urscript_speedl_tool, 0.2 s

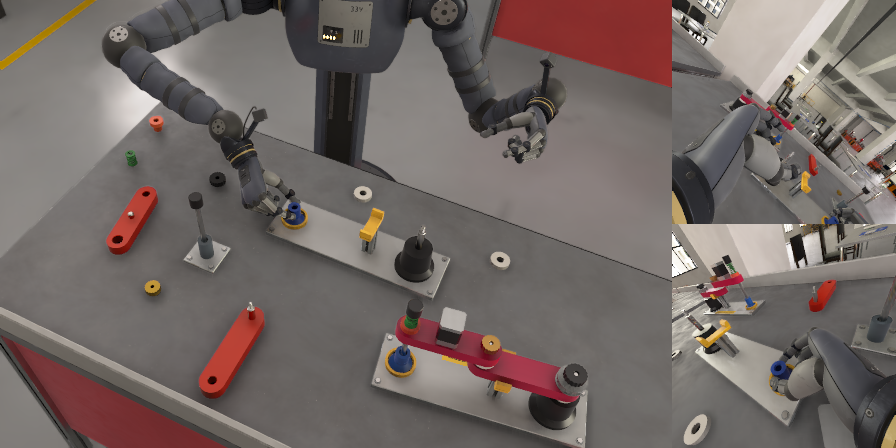R -43 1027 900, 79 60 -14, -16 -1 -99, 15, tips 17 25 125, 16 66 126, 7 45 63, -10 43 56, -22 42 51. L 360 844 927, -91 12 -40, -38 18 91, 39, tips 15 -9 125, 15 -84 126, 6 -44 75, -10 -40 66, -21 -39 60. Base. Camera 1077, 4 77 64, 100 -5 0

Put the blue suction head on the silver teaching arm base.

speedl(in_tool([0.000, 0.000, 0.000, 0.00, 0.00, 0.00]), a=5) # right
rq_move(185) # right
set_thumb([0.000, -0.038, 0.000]) # right
set_index([-0.002, 0.048, 0.000]) # right
set_middle([0.000, -0.005, 0.025]) # right
set_ring([0.001, 0.001, 0.014]) # right
set_little([-0.003, -0.002, 0.018]) # right
speedl(in_tool([0.000, 0.000, 0.000, 0.00, 0.00, 0.00]), a=5) # left
rq_move(149) # left
set_thumb([0.000, 0.000, 0.000]) # left
set_index([0.000, 0.000, 0.000]) # left
set_middle([0.000, 0.000, 0.000]) # left
set_ring([0.000, 0.000, 0.000]) # left
set_little([0.000, 0.000, 0.000]) # left
set_base([0.000, 0.000, 0.00])
